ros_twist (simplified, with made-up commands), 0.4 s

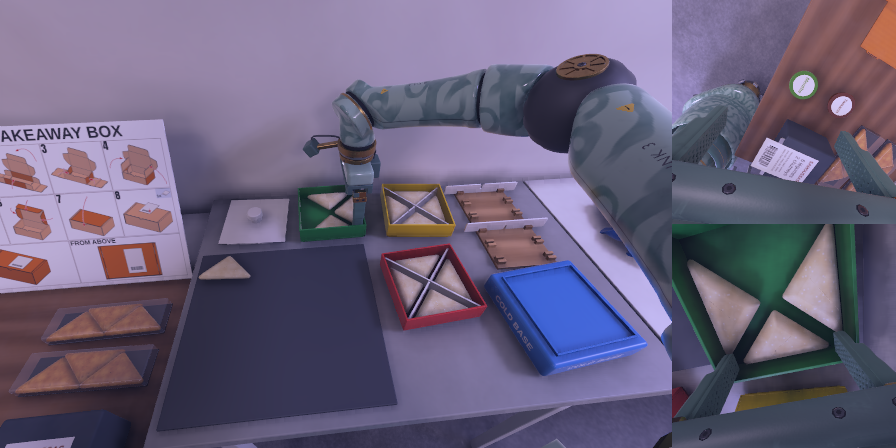R 626 -233 38, 0 0 -100, 97 -24 0, 97. L 285 429 155, -1 -1 -100, 100 0 -1, 110. Base. Head -21 46. Camera 187 -28 470, 66 -25 -71, -35 -94 0

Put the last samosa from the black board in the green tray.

right_twist: {linear: {x: -0.010, y: 0.052, z: 0.077}, angular: {x: 0.00, y: 0.00, z: 0.22}}
right_gripper: {position: 0.097}
left_twist: {linear: {x: 0.000, y: 0.000, z: 0.000}, angular: {x: 0.00, y: 0.00, z: 0.00}}
left_gripper: {position: 0.110}
cmd_vel: {linear: {x: 0.000, y: 0.000}, angular: {z: 0.000}}
head: {pan: 0.00, tilt: 0.00}
